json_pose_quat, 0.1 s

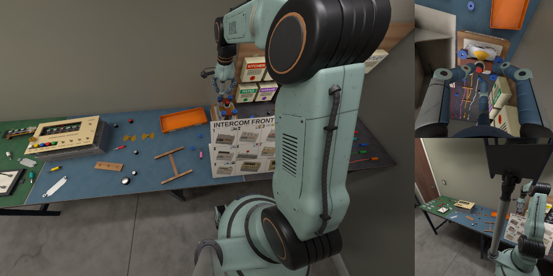R 549 85 247, -3 -2 -100, 96 -27 -2, 35, tips 0 -26 147, 22 13 147, -22 13 147. Base. Head -5 60. Camera 35 203 713, 50 -4 -87, -9 -100 0
{"arm": {"position": [0.549, 0.085, 0.247], "rotation": [0.001, -0.796, -0.605, 0.020], "gripper": 0.035, "thumb": [0.000, -0.026, 0.147], "index": [0.022, 0.013, 0.147], "middle": [-0.022, 0.013, 0.147]}, "base": [0.000, 0.000, 0.000], "head": [-0.088, 1.049]}

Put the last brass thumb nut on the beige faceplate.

{"arm": {"position": [0.547, 0.083, 0.245], "rotation": [0.000, -0.791, -0.611, 0.020], "gripper": 0.036, "middle": [-0.023, 0.013, 0.147]}, "base": [0.000, 0.001, 0.000], "head": [-0.090, 1.046]}
